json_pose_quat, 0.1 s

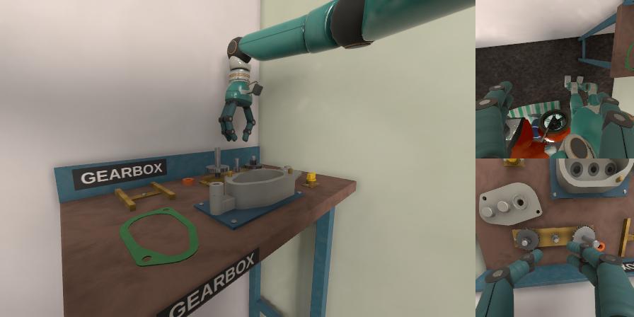R 624 -367 122, -7 7 -100, -16 98 8, 37, tips 0 -28 146, 12 26 147, -12 26 147. L 366 328 344, 0 0 -100, 0 -100 0, 126, tips 0 75 145, 12 -74 147, -12 -74 147. Base. Head -34 10. Camera 170 -53 148, 81 -56 -17, -57 -82 0
{"right": {"position": [0.624, -0.367, 0.122], "rotation": [0.033, 0.081, -0.995, -0.037], "gripper": 0.037, "thumb": [0.000, -0.028, 0.146], "index": [0.012, 0.026, 0.147], "middle": [-0.012, 0.026, 0.147]}, "left": {"position": [0.366, 0.328, 0.344], "rotation": [0.000, 1.000, 0.000, 0.000], "gripper": 0.126, "thumb": [0.000, 0.075, 0.145], "index": [0.012, -0.074, 0.147], "middle": [-0.012, -0.074, 0.147]}, "base": [0.000, 0.000, 0.000], "head": [-0.601, 0.166]}

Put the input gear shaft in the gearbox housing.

{"right": {"position": [0.625, -0.370, 0.105], "rotation": [0.031, 0.082, -0.996, -0.035], "index": [0.012, 0.027, 0.147], "middle": [-0.012, 0.027, 0.147]}, "left": {"position": [0.366, 0.328, 0.345]}}
